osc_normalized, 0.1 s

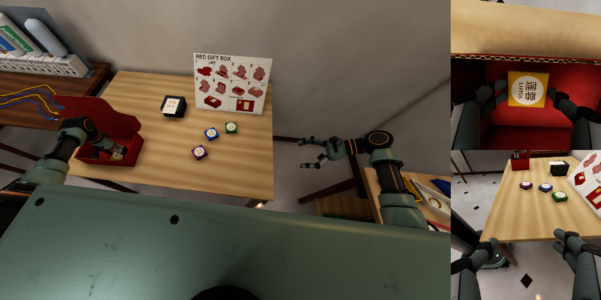R 440 -292 152, 2 81 -59, 100 -2 1, 90, tips 0 -54 146, 12 53 147, -12 53 147. L 393 603 36, 0 0 -100, -4 100 0, 65, tips 0 44 146, 12 -38 147, -12 -38 147. Base. Camera 117 9 738, 46 5 -89, 12 -99 0

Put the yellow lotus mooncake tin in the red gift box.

[0.000, 0.000, 0.000, 0.000, 0.000, 0.000, -0.43, 0.000, 0.000, 0.000, 0.000, 0.000, 0.000, 0.000, 0.000, 0.000, 0.002, -0.005, 0.117, -0.005, -0.007, 0.007, -0.22, 0.000, 0.029, 0.000, 0.000, -0.035, 0.000, 0.000, -0.035, 0.000, 0.000, 0.000, 0.000]
